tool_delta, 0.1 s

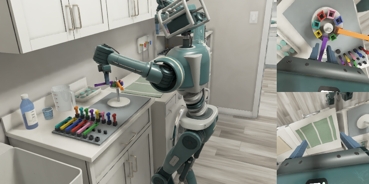R 150 262 1777, 0 100 0, -53 0 -85, 110. L -226 507 1453, 1 100 0, 30 0 -95, 26. Base. Camera 680, -2 37 93, 100 6 0

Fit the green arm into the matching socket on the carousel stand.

R500500500 L500500498500500500501 B500500500
